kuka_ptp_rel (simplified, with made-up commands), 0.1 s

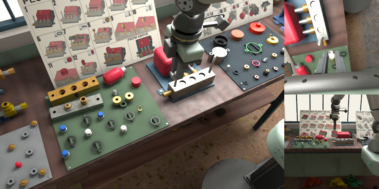R joints 26 16 -29 119 10 48 -54, 305 -327 155, 0 0 -100, 12 99 0, 16. Torso joints 531. Camera 587 5 621, -28 -53 -80, -89 45 1

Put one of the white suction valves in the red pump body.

PTP_REL {A1 2.09, A2 -1.06, A3 -0.58, A4 1.81, A5 -0.22, A6 -0.86, A7 -3.78}
GRIP(14.4)
